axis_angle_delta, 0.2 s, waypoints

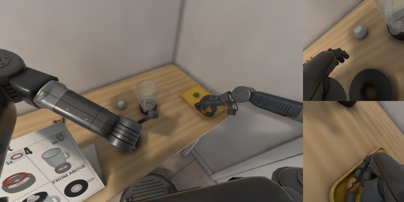R 400 -373 0, -1 0 -100, 70 72 0, 17, tips 17 23 107, 17 67 107, 6 44 74, -10 40 66, -21 39 60. L 308 58 80, 0 0 -100, -91 -42 0, 96, tips 15 28 113, 21 -122 114, 4 -122 115, -13 -122 111, -28 -117 92. Base. Head -10 49. Camera 72 -16 543, 64 -11 -76, -17 -99 0

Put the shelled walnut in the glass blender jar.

right position: 0.0 0.0 0.0; rotation: 0.11 -0.93 -0.34 0.1; gripper: 1.2; thumb: 0.1 0.4 0.0; index: 0.1 -0.5 0.1; middle: 0.0 0.0 0.0; ring: 0.0 0.0 0.0; little: 0.1 0.0 -0.1
left position: 0.0 0.0 0.0; gripper: 9.5; thumb: 0.0 0.1 0.0; ring: 0.0 0.1 0.1; little: 0.0 -0.1 0.0
base: 0.0 0.0 0.0
